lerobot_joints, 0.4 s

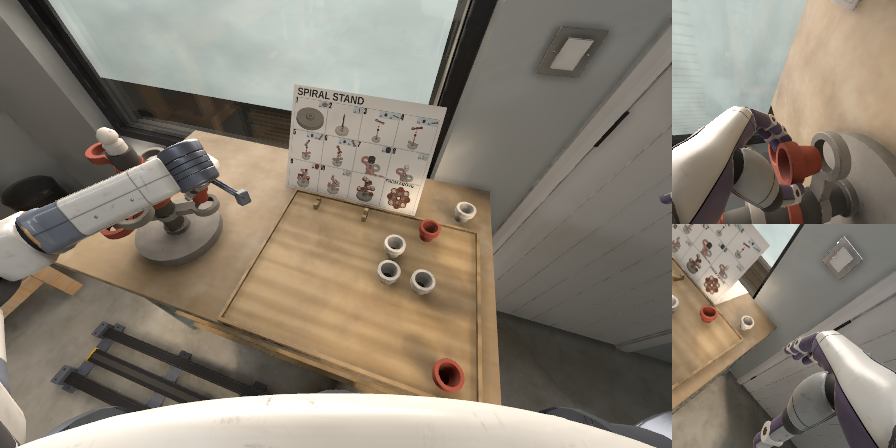R joints -49 68 96 130 96 -99 19, 304 -450 349, 0 0 -100, 100 0 0, 96, tips 15 -12 123, 21 106 124, 4 106 125, -13 107 122, -28 104 102. L joints 61 54 -67 112 23 -90 29, 582 343 155, 8 64 -77, -99 14 1, 47, tips 15 -15 124, 24 -77 125, 7 -77 125, -10 -42 56, -22 -42 51. Torso joints 689. Base. Head 0 52. Camera 125 0 593, 62 0 -79, 0 -100 0
{"right_j1.pos": -48.7, "right_j2.pos": 68.0, "right_j3.pos": 96.5, "right_j4.pos": 130.4, "right_j5.pos": 95.6, "right_j6.pos": -99.0, "right_j7.pos": 18.8, "right_grip.pos": 100, "right_thumb_x.pos": 14.9, "right_thumb_y.pos": -12.0, "right_thumb_z.pos": 123.1, "right_index_x.pos": 21.1, "right_index_y.pos": 105.6, "right_index_z.pos": 124.2, "right_middle_x.pos": 3.9, "right_middle_y.pos": 106.3, "right_middle_z.pos": 125.3, "right_ring_x.pos": -12.6, "right_ring_y.pos": 106.7, "right_ring_z.pos": 121.6, "right_little_x.pos": -28.1, "right_little_y.pos": 104.4, "right_little_z.pos": 102.2, "left_j1.pos": 61.3, "left_j2.pos": 54.4, "left_j3.pos": -67.4, "left_j4.pos": 112.1, "left_j5.pos": 22.7, "left_j6.pos": -90.3, "left_j7.pos": 29.3, "left_grip.pos": 49, "left_thumb_x.pos": 14.9, "left_thumb_y.pos": -14.6, "left_thumb_z.pos": 124.4, "left_index_x.pos": 23.8, "left_index_y.pos": -77.2, "left_index_z.pos": 125.5, "left_middle_x.pos": 6.5, "left_middle_y.pos": -76.7, "left_middle_z.pos": 125.0, "left_ring_x.pos": -10.5, "left_ring_y.pos": -42.3, "left_ring_z.pos": 55.9, "left_little_x.pos": -21.9, "left_little_y.pos": -41.8, "left_little_z.pos": 50.9, "t1.pos": 688.6, "forward.pos": 0.0, "left.pos": 0.0, "turn_left.pos": 0.0, "pan.pos": 0.0, "tilt.pos": 52.0}

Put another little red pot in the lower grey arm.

{"right_j1.pos": -48.7, "right_j2.pos": 68.0, "right_j3.pos": 96.5, "right_j4.pos": 130.4, "right_j5.pos": 95.6, "right_j6.pos": -99.0, "right_j7.pos": 18.8, "right_grip.pos": 100, "right_thumb_x.pos": 14.9, "right_thumb_y.pos": -12.0, "right_thumb_z.pos": 123.1, "right_index_x.pos": 21.1, "right_index_y.pos": 105.6, "right_index_z.pos": 124.2, "right_middle_x.pos": 3.9, "right_middle_y.pos": 106.3, "right_middle_z.pos": 125.3, "right_ring_x.pos": -12.6, "right_ring_y.pos": 106.7, "right_ring_z.pos": 121.6, "right_little_x.pos": -28.1, "right_little_y.pos": 104.4, "right_little_z.pos": 102.2, "left_j1.pos": 60.7, "left_j2.pos": 54.4, "left_j3.pos": -67.5, "left_j4.pos": 112.0, "left_j5.pos": 22.3, "left_j6.pos": -89.7, "left_j7.pos": 29.8, "left_grip.pos": 34, "left_thumb_x.pos": 15.4, "left_thumb_y.pos": -32.5, "left_thumb_z.pos": 121.4, "left_index_x.pos": 22.9, "left_index_y.pos": -68.8, "left_index_z.pos": 124.4, "left_middle_x.pos": 6.3, "left_middle_y.pos": -67.4, "left_middle_z.pos": 122.9, "left_ring_x.pos": -10.7, "left_ring_y.pos": -42.6, "left_ring_z.pos": 55.6, "left_little_x.pos": -21.5, "left_little_y.pos": -41.8, "left_little_z.pos": 50.9, "t1.pos": 688.6, "forward.pos": 0.1, "left.pos": 0.1, "turn_left.pos": 0.0, "pan.pos": 0.0, "tilt.pos": 52.0}
